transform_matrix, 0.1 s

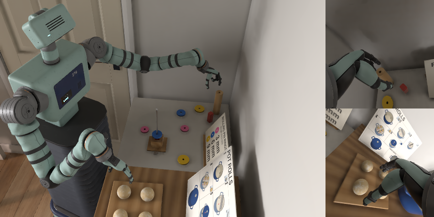R 427 -190 242, 0 0 -100, 100 0 0, 81, tips 13 -10 103, 18 89 104, 3 90 105. L 585 506 249, 22 -20 -95, -65 -76 1, 39, tips 13 -4 104, 13 -74 105, 5 -36 62. Base. Camera 872 -744 1262, -31 66 -69, 90 43 0
right matrix: 0.000 1.000 -0.001 0.427 1.000 0.000 -0.001 -0.190 -0.001 -0.001 -1.000 0.242; gripper: 0.081; thumb: 0.013 -0.010 0.103; index: 0.018 0.089 0.104; middle: 0.003 0.090 0.105
left matrix: 0.726 -0.652 0.219 0.585 -0.620 -0.758 -0.202 0.506 0.298 0.011 -0.955 0.249; gripper: 0.039; thumb: 0.013 -0.004 0.104; index: 0.013 -0.074 0.105; middle: 0.005 -0.036 0.062
base: 0.000 0.000 0.000

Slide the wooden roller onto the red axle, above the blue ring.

right matrix: 0.000 1.000 -0.002 0.427 1.000 0.000 0.000 -0.190 0.000 -0.002 -1.000 0.242
left matrix: 0.757 -0.618 0.212 0.596 -0.596 -0.786 -0.163 0.548 0.267 -0.003 -0.964 0.220
